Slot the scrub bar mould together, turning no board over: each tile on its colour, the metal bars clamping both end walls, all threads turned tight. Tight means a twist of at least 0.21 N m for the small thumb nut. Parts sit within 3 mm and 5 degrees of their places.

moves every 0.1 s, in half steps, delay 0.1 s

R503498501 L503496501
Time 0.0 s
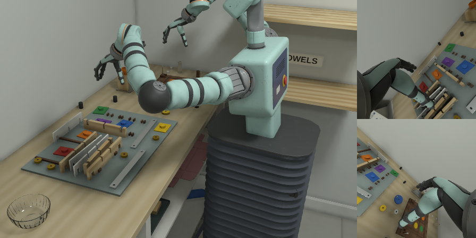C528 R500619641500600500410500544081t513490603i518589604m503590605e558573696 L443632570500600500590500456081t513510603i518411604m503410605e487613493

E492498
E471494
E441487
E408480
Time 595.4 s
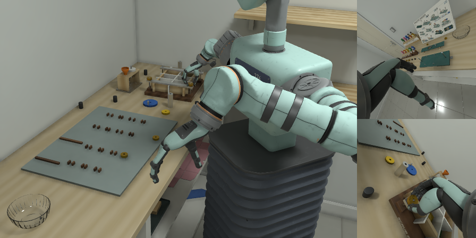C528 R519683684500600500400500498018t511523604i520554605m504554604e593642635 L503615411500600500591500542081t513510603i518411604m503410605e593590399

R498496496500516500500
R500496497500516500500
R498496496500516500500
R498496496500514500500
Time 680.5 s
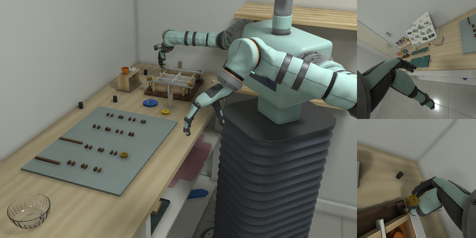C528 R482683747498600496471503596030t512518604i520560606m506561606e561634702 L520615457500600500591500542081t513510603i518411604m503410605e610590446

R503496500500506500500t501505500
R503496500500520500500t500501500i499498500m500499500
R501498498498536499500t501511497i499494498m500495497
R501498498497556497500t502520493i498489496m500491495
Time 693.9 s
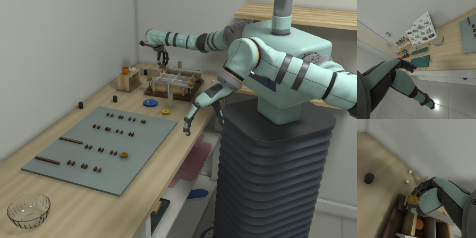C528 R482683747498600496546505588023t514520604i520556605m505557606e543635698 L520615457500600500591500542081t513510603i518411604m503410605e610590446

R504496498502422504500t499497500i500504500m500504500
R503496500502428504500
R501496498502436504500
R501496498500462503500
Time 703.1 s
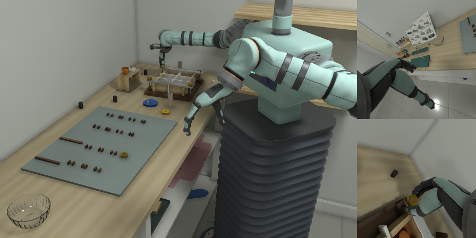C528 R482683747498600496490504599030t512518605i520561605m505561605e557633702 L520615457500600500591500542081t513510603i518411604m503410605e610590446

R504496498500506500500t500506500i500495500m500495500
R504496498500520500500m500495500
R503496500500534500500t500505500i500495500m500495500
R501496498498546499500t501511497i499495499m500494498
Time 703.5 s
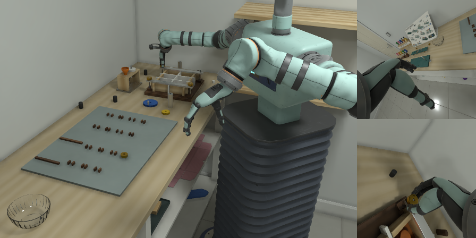C528 R482683747497600496501504600023t512522605i520558605m506557606e553633701 L520615457500600500591500542081t513510603i518411604m503410605e610590446

R501496498500554497500t503522492i498490497m499490495e449500489
R501496498500556497500t504523491i498489496m499490495
R501496498498556496500t505524491i498487496m499489495
R502496501498564496500t505524491m500489496
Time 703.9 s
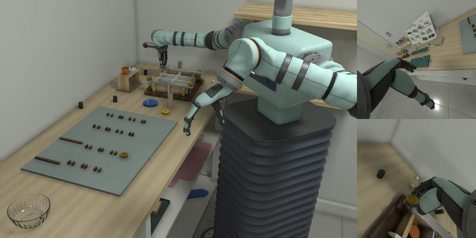C528 R482683747497600496540505591019t511524604i520556605m505555604e542634698 L520615457500600500591500542081t513510603i518411604m503410605e610590446

R502494501500568497500t505524491i498486496
R503494500498544499500t506524491i498488496m500490496
R503496500498516499500t506521493i499489497m500491497
Rt505517495i499492498m500493498
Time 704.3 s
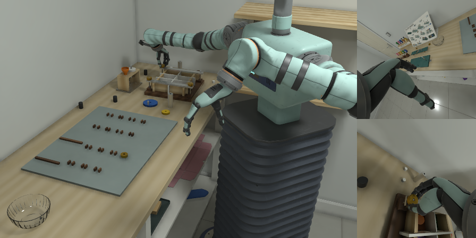C528 R482683747498600495572505570019t510524604i520556605m505554605e530633693 L519615457500600500591500542081t513510603i518411604m503410605e610590446

Rt505513497i499494499m500495499
R503496500502496501500t504510498i499495499m500496499
R502496501502484501500t501504499i500498499m500499499
R502496501500468503500t499500500i500500499m500500499
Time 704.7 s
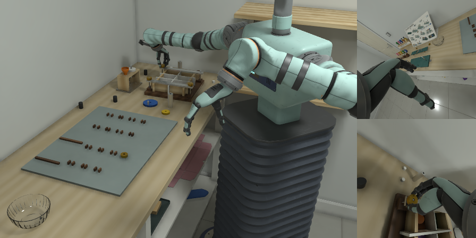C528 R482683747498600496570505571020t512523605i520556606m505555605e532634694 L520615457500600500591500542081t513510603i518411604m503410605e610590446

R502496501500450503500t499500500i500501500m500501500
R502496501500438503500t500499500i500502500m500502500
R501498498502436504500t500499499i500502500m500503500
R501498498502436504500t500497499i500504500m500504500
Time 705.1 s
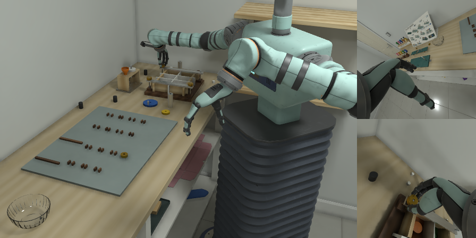C528 R482683747498600496543505590024t511521605i520558605m505556605e542634698 L520615457500600500591500542081t513510603i518411604m503410605e610590446

R503496500500434503500t499496499i500502500
R503496500500438503500t500497500
R503494500502462504500
R503496500t501500500
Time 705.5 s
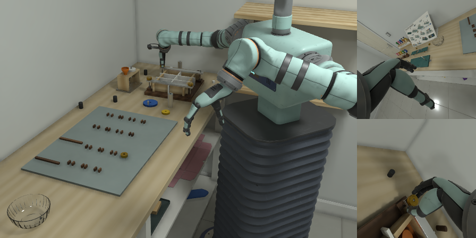C528 R482683747498600496492504600031t511517604i520560605m505560605e557632702 L520615457500600500591500542081t513510603i518411604m503410605e610590446

Rt502501500
hold
hold
hold
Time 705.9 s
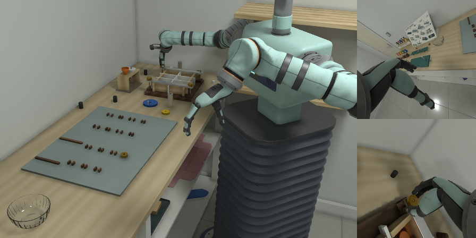C528 R482683747497600496490504599030t512518604i520560605m505560605e557633702 L520615457500600500591500542081t513510603i518411604m503410605e610590446

R503496500500502500500t500504500i500495500m500495500
R503496500498506499500
R501496498498520499500t500504500i500495500m500495500
R501496498498534499500t500504500i499497500m500497500
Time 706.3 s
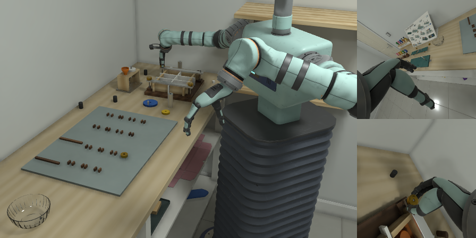C528 R482683747497600495495504600024t512520604i521557605m505557605e556633702 L520615457500600500591500542081t513510603i518411604m503410605e610590446

R501496498500546497500t501507499i499497499m500496498
R501496498500552497500t503521493i498490497m500489495
R501496498500554497500t505533486i498483494m499483492
R501496498500558497500t505531487m499485493
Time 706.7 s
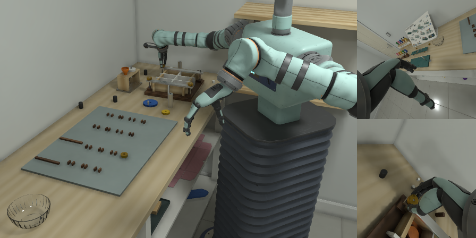C528 R482683747497600495530505595020t511523604i520555605m505555605e548634700 L520615457500600500591500542081t513510603i518411604m503410605e610590446

R503496500500566497500m499484493
R503496500498568496500t505526489i497486495m500486494
R501496498498544499500t505523491i497488496m500488495
R501494498500516500500t505520493i497490497m500490496
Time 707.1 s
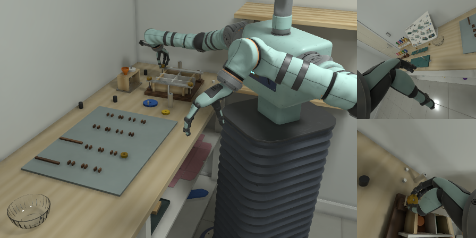C528 R482683747498600496571505570018t511523604i521555605m505554605e531634694 L519615457500600500591500542081t513510603i518411604m503410605e610590446

Rt505516495i498491498m500491497
Rt504515496i498492498m500492497
R501496498500496500500t502511497i499494498m500494498
R501496498500484500500t500504499i500498499m500498499
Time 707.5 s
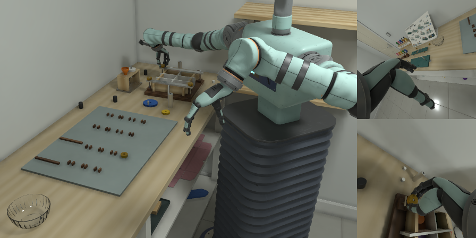C528 R482683747498600496571505570020t513523604i520555605m505555605e530634693 L520615457500600500591500542081t513510603i518411604m503410605e610590446

R501496498500468503500t499500500i500500499m500501500
R503496500502450504500t499499500i500501500e562498528
R503496500502440504500t499498500i500501500m500501500
R503496500500436503500t500498499i500502500m500502499
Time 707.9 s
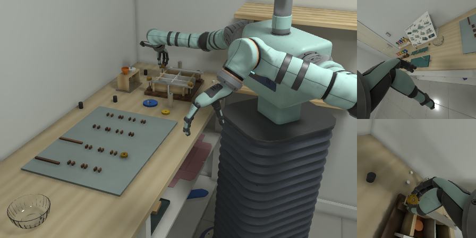C528 R482683747497600496543504590023t512521604i520558605m505557606e542634698 L520615457500600500591500542081t513510603i518411604m503410605e610590446

R501496498500436503500t500496500i500503500m500504500
R501496498502436504500i500503500m500504500
R503496500502440504500i500502500m500503500
R503496500500462503500t500499500m500501500
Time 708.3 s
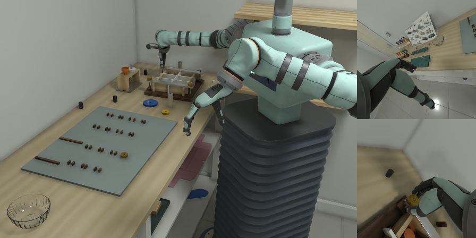C528 R482683746497600496496504600031t512518604i521561605m505561605e556632702 L520615457500600500591500542081t513510603i518411604m503410605e610590446

hold
Rt501500500
hold
Rt501502500i499497500m500497500
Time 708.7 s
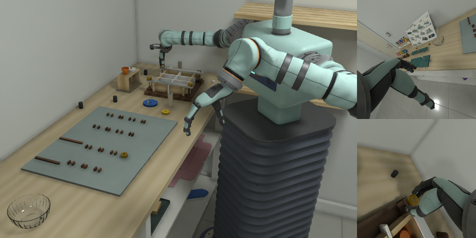C528 R482683746497600496490504599031t513517604i521561605m505561605e557632702 L520615457500600500591500542081t513510603i518411604m503410605e610590446

R503496500500502500500t500504500i499495500m500495500
R504496501500506500500m500495500
R503496500500520500500t500503500i500495500m500495500
R503498500500534497500t500503501i501500500
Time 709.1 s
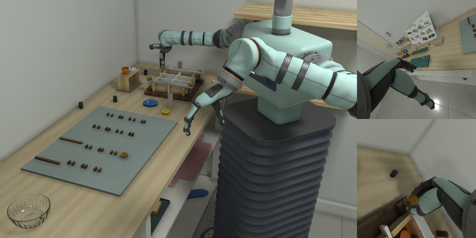C528 R482683747497600496498504600024t513521604i520557605m505557606e555632702 L520615457500600500591500542081t513510603i518411604m503410605e610590446

R503498500500546497500t501506499i500496499m500496498
R501496498498552499500t502521493i498490497m500490495
R501496498497556497500t504532485i497483494m499484492
R503496500498558496500t503529487i498485495m499485493
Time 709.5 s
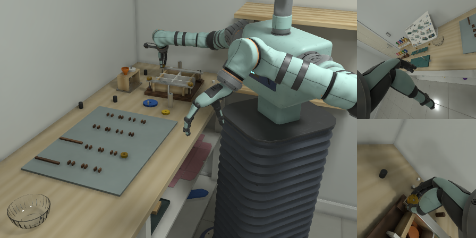C528 R482684747497600495535506593019t513524604i520555605m505555605e545634699 L520615457500600500591500542081t513510603i518411604m503410605e610590446

R503494500500564497500t503525490m500485494
R504494498500568497500t501518494i499490497m501489496
R504494498500544497500t501516495i498491498m500490497
Ri498492498
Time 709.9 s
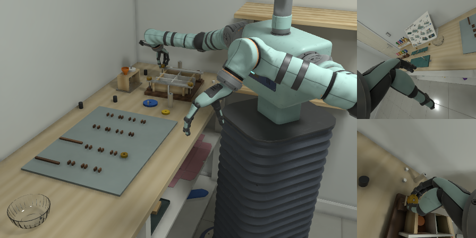C528 R482683747498600496572505570020t513523604i521555605m506555605e531633694 L520615457500600500591500542081t513510603i518411604m503410605e610590446

Rt501513496i498493498m499492497
Rt501511497i499495498m500493497
R504494498500498500500t501508498i499496499m500495498
R501494498500484500500t500503500i500499500m500498500
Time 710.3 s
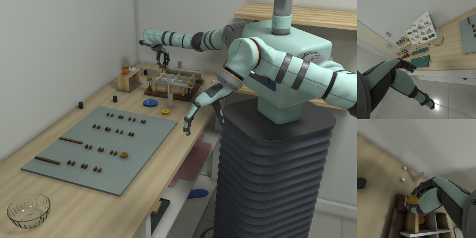C528 R482683747498600496572504570020t513522604i520555605m506555605e530633693 L520615457500600500591500542081t513510603i518411604m503410605e610590446

R501494498500466503500t499500500i500501500m500501500
R501496498502450504500t500499500i500501500m500501500
R503496500502440504500t500499500i500501500m500502500
R503496500500436503500t500498500i500502500m500502500e567488526
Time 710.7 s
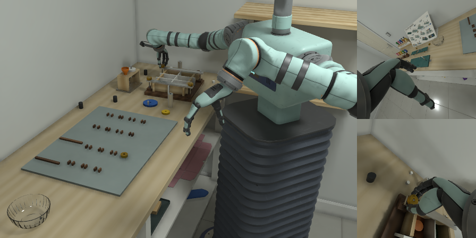C528 R482683747498600496543504590024t513520604i520557605m505557606e542634698 L520615457500600500591500542081t513510603i518411604m503410605e610590446

R503496500500436503500t500497500i500504500m500504500
R503496500502436504500i500503500
R503496500502440504500
R503496500500464503500
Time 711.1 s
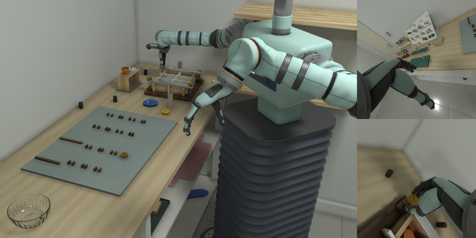C528 R482683747498600496496504600030t513518604i520560605m506561606e555632702 L520615457500600500591500542081t513510603i518411604m503410605e610590446

R503496500499488502500
Rt500501500
R501498498500500500500
Rt500504500i500497500m500496499
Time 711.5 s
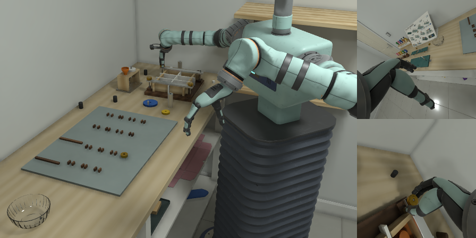C528 R482683747498600496490504599030t513518604i520560605m506561606e557632702 L520615457500600500591500542081t513510603i518411604m503410605e610590446

R503496500500502500500t500505500i500494500m500494499
R503496500500508500500t500505500m500494500
R503496500500520500500t500504500i500496500m500496500
R503496500498534499500t501513496i499494498m500494497
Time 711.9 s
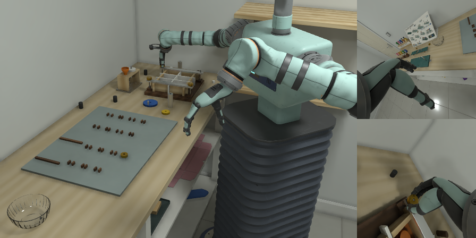C528 R482683747497600496495504600022t513521605i521556606m506557606e556632702 L520615457500600500591500542081t513510603i518411604m503410605e610590446

R503496500498546499500t502526490i498487495m499488494
R501496498500552497500t503529488i497486495m499487494
R503496500498554496500t503526490i497488496m499488495
R503494500498558496500i498487496m499487495
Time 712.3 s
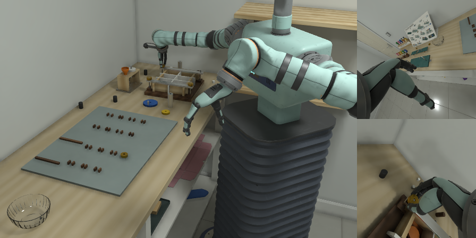C528 R482683747498600495535505593019t513524604i520555605m505556605e545633699 L520615457500600500591500542081t513510603i518411604m503410605e610590446

R503494500500566497500t503525490i498488496
R504496498500566497500t502523492i498489497m500489496
R504496498498542499500t502521492i498491497m500490496
R504494498500516500500t501519494m500491497
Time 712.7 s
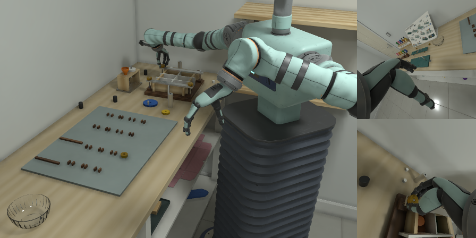C528 R482683747498600495571505570019t513523604i520555605m505555605e531633694 L519615457500600500591500542081t513510603i518411604m503410605e610590446

Rt501517495i499492498m500492497
Rt500515495
R504496498500496500500t500512497i499494499m500494498
R504496498500482500500t500504499i500498499m500498499
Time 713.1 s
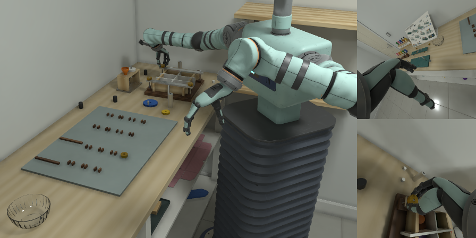C528 R482683747498600495572505569020t513523604i520555605m505556605e530633694 L520615457500600500591500542081t513510603i518411604m503410605e610590446

R504496498502466501500t500499500i500501500m500501500
R504496498502450504500
R503496500502438504500t499499500i500502500m500502500
R503496500500434503500t499498500i500502500m500503500
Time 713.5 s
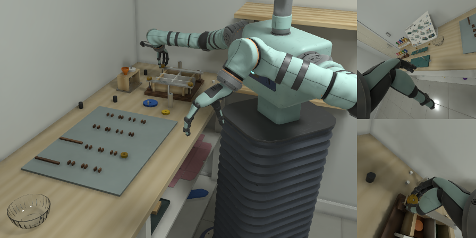C528 R482683747498600496543504590024t514520605i520557605m505557605e542634698 L520615457500600500591500542081t513510603i518411604m503410605e610590446

R504496498500434503500t499497500i500504500m500504500
R503496500502434504500i500502500m500502500
R503496500502440504500m500501500
R501496498500464503500i500501500
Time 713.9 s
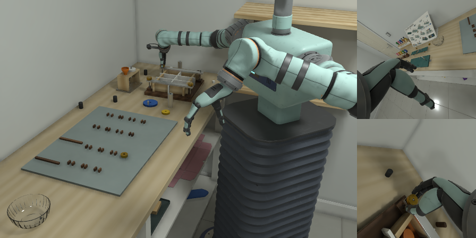C528 R482683747498600496496504600029t514518605i520560605m505560605e556632702 L520615457500600500591500542081t513510603i518411604m503410605e610590446

R501496498499488502500t499500500
hold
hold
R503498500500502500500t500504500i499496500m500497500
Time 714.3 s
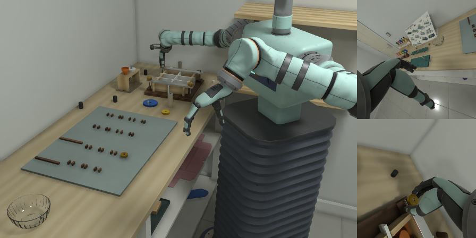C528 R482683747498600496490504599030t513518605i521561605m505560605e557632702 L520615457500600500591500542081t513510603i518411604m503410605e610590446

R503496500500508500500t500506500i499494500m500495500
R503496500500520500500i500494500
R501496498500534500500t500503499i500498499m500499499e471498497
R501496498498546499500t501514496i499493498m500494498
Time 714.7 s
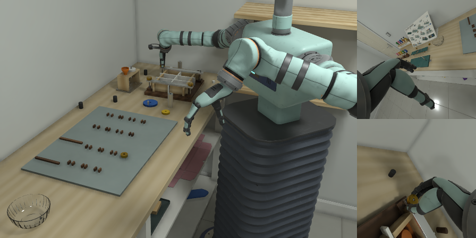C528 R482683747497600496505504600023t512522605i520557606m505557605e554632702 L520615457500600500591500542081t513510603i518411604m503410605e610590446

R501496498498552496500t503524491i498488496m500489495
R501496498498554496500t504529488i498485495m500486494
R503494500500558497500t504528488m499486494
R503494500500566497500t504528488i497485495m499485494
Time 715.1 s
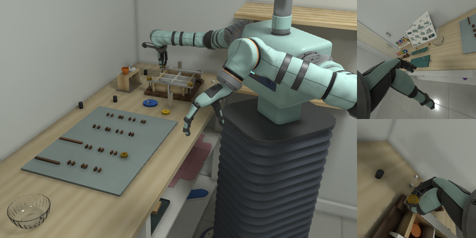C528 R482683747498600496546505589019t513524604i521555605m505556605e541633698 L520615457500600500591500542081t513510603i518411604m503410605e610590446

R503494500500568497500t503525490i497487496m499487495
R504494498498542499500t503519494i498490497m500491497
R504494498500514500500
Rt502514496i498492498m501494498
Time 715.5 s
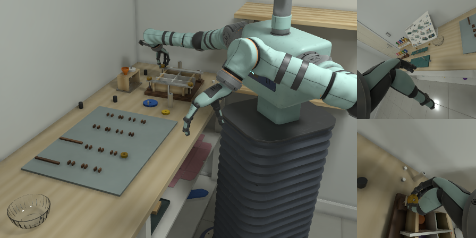C528 R482683747497600495572505569019t513524604i521556605m504556605e531633694 L519615457500600500591500542081t513510603i518411604m503410605e610590446

Rt502513496i498493498
R504496498500496500500t501509498i499495499m501496499
R503496500500484500500t500504499i500498499m500499499
R503496500502464501500t499500500i501500500m499500500
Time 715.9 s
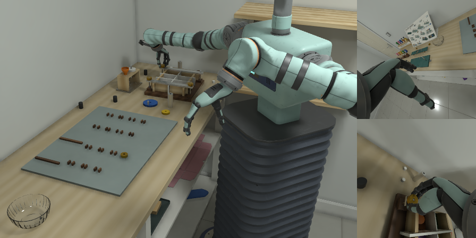C528 R482683747498600496570505571021t513523604i521556605m505556605e531633694 L520615457500600500591500542081t513510603i518411604m503410605e610590446

R503496500502434504500t499500500i500501500m499501500
R503496500501412506500t499499500i500502500m499502500
R506496499502414504500t499498500i500503500m500503500
R506496499502432504500t499497499i500504500m500504500
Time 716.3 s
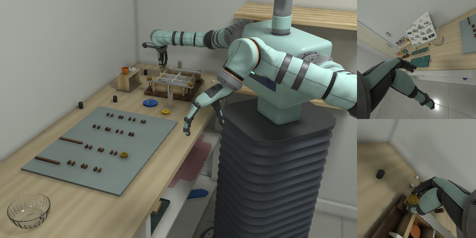C528 R482683747498600496518504598025t513521605i521558605m504558605e550632701 L520615457500600500591500542081t513510603i518411604m503410605e610590446

R500494500500460503500m500502500
R500496500i500501500
Rt500499500i499500500m501500500
hold
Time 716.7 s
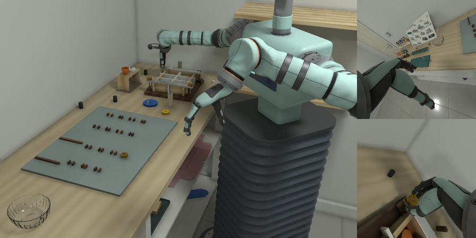C528 R482683747498600496500504600030t513518604i521561605m504560605e555632702 L520615457500600500591500542081t513510603i518411604m503410605e610590446

Rt500502501i499497500m501498500
R503496500500502500500t500504500i500495500m501495500
R503496500500508500500t500504500
R501496498500520500500t500505500i500495500m500495500
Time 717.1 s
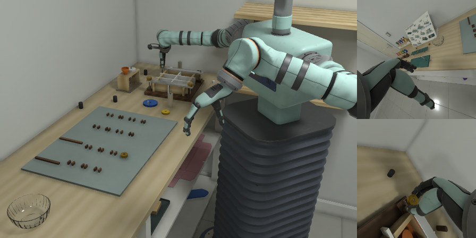C528 R482683747498600496502504600025t513520604i520558605m506558605e554632702 L520615457500600500591500542081t513510603i518411604m503410605e610590446

R500496497498536499500i500501500m499500500
R501496498497558497500t501513497i499493498m499493497
R501498498498576496500t504526490i498486495m499487494
R500496500499580494500t505530486i497483494m500485493
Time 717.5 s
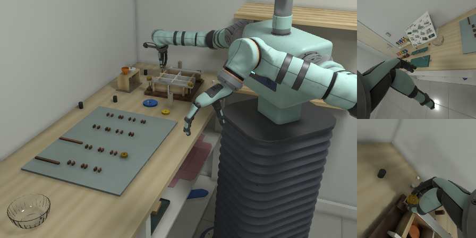C528 R482683747497600495543506590019t511524604i520556605m505555604e542633699 L520615457500600500591500542081t513510603i518411604m503410605e610590446

R500494500498574496500t505527488i498485495m500487494
R503494500500546497500t506526489m500487495
R503494500t506524491i498486496m499488496
Rt506522492i497488496m499489496
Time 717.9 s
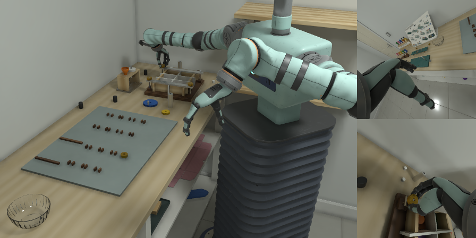C528 R482683747498600495572505570018t510524604i521555605m505554605e530633694 L520615457500600500591500542081t513510603i518411604m503410605e610590446

Rt506518494i497490497m499491497
R503496500502498501500t504513496i499493498m500494497
R503496500502484501500t501505499i500497499m500498499
R502496501500464503500t499500500i501500500m500501500
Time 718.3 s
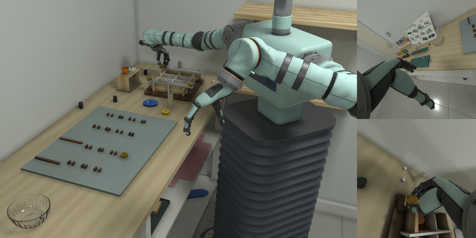C528 R482683747498600496568504573019t512523604i520556605m505554605e533633695 L520615457500600500591500542081t513510603i518411604m503410605e610590446

R502496501500436503500t499499500i500501500m500502500
R503496500502412504500t499499500i500502500m500502500
R503496500502414504500t499499500i500502500m501502500
R503496500502430504500t500496500i500504500m501504500
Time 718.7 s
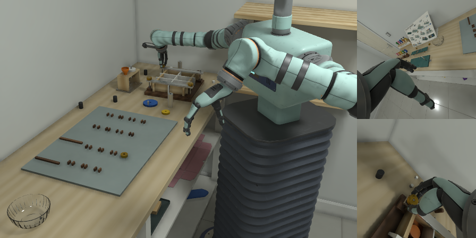C528 R482683747498600496518504598024t511520604i521558605m505557605e550632701 L520615457500600500591500542081t513510603i518411604m503410605e610590446

R501496498500460503500t501496500m501505500
Rt502497500i499502500m500503500
R501496498499498502500t502499500
Rt501501500
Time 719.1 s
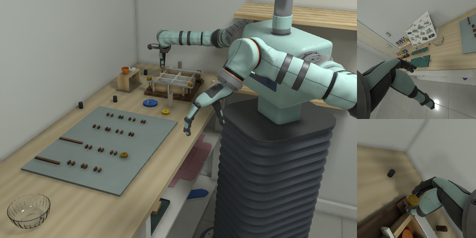C528 R482683747498600496500504600031t512517604i520561605m505561605e554632702 L520615457500600500591500542081t513510603i518411604m503410605e610590446

Rt501504500i500497500m500498500
R503496500500502500500t500505500i500495500m500495500
R503496500500506500500t500505500i500495500
R503496500500520500500t500504500i500495500m500495500
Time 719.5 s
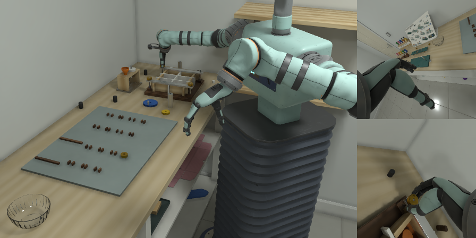C528 R482683747497600496502504600024t512521605i520557605m505557605e554632702 L520615457500600500591500542081t513510603i518411604m503410605e610590446

R501496498498536499500t501507498i500497499m500498499
R501498498498558496500t502521493i499490497m500491496
R503498500498576496500t504532486i498485494m499485493
R503496500498580496500t504529488m499486494
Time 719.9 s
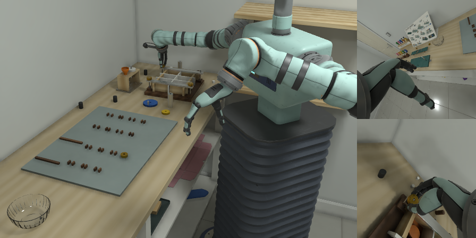C528 R482683747497600495543506590019t512524604i521555605m505556605e542633698 L520615457500600500591500542081t513510603i518411604m503410605e610590446

R503496500498574496500t504529488i497485495m499486494
R504494498500546497500t503527489i497487496
Rt503526489i497488496m500488495
Rt502523491i498488497m500489496
